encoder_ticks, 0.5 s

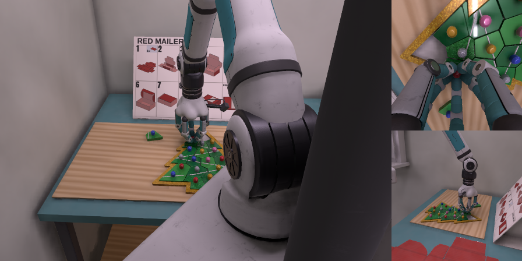R joints 40 41 105 0 34 -102, 460 -332 822, 0 0 -100, 45 89 0, 10, tips 0 -13 146, 13 -4 146, 8 10 147, -8 10 147, -12 -4 147. Torso joints 678. Base. Camera -73 354 1412, 51 -67 -55, -80 -60 0
2499,2510,3247,2043,2434,884,10,0,-13,146,13,-4,146,8,10,147,-8,10,147,-12,-4,147,678,0,0,2048

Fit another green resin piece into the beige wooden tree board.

2496,2521,3247,2043,2423,887,0,0,-9,144,8,-1,143,4,5,143,-5,5,144,-6,-1,144,678,0,0,2048
